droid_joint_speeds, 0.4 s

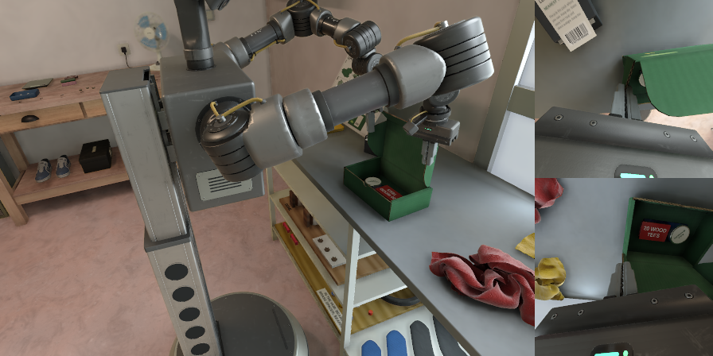R joints 111 17 -113 87 -69 16 -46, 599 -144 185, 11 5 -99, -45 89 0, 1. L joints 112 12 -112 92 -69 14 -24, 570 101 186, 12 -3 -99, -24 -97 0, 1. Torso joints 725. Base. Camera -10 -798 654, 20 83 -53, 96 -28 -7

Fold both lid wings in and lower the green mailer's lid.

[-0.02, 0.06, 0.08, 0.58, 0.04, -0.59, 1.26, 1.00, 0.07, -0.16, -0.09, 0.39, 0.05, -0.44, 1.28, 1.00, 0.001, 0.000, 0.000, 0.000]
